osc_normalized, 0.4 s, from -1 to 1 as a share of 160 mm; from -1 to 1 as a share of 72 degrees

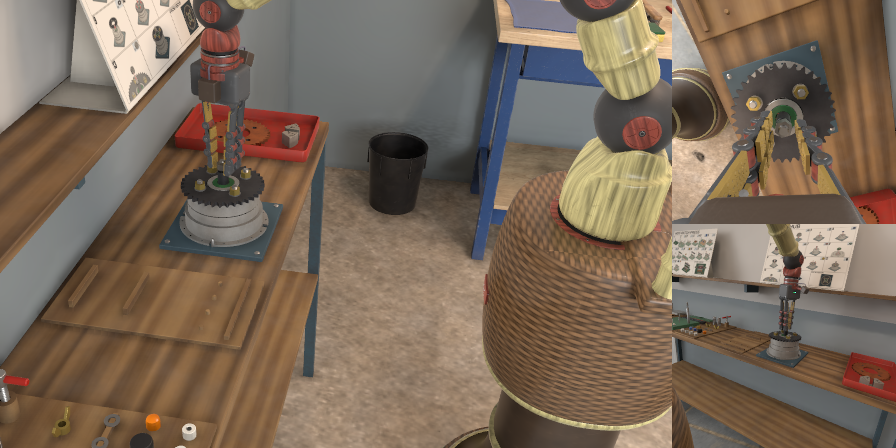R 690 -15 148, 0 0 -100, 96 -27 0, 27. Base. Camera 373 1166 800, 7 -84 -54, -99 -12 6

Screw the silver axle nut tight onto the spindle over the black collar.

[0.007, 0.004, -0.006, -0.002, -0.002, 0.564, 0.81, 0.000, 0.000, 0.000]
